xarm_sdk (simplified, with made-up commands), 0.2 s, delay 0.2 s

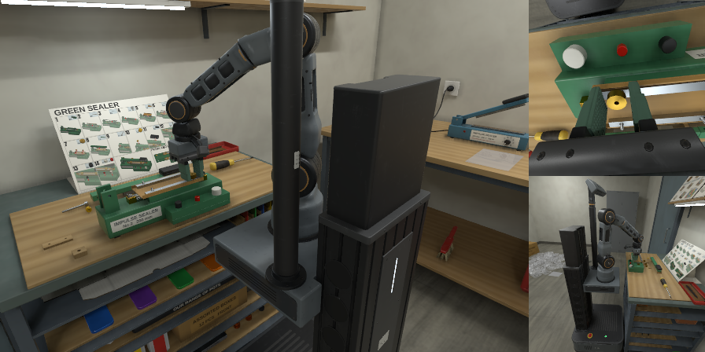R 320 156 116, 0 0 -100, -1 100 0, 31. Base. Camera -452 576 467, 68 -62 -39, -68 -74 -2
arm.set_servo_cartesian([320.4, 155.8, 116.4, -179.8, 0.0, -179.2])
arm.set_gripper_position(276)
base.move(0.0, 0.0, 0.0)

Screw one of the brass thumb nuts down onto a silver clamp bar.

arm.set_servo_cartesian([320.4, 155.8, 116.3, -179.8, 0.0, -162.2])
arm.set_gripper_position(113)
base.move(0.1, 0.0, 0.0)
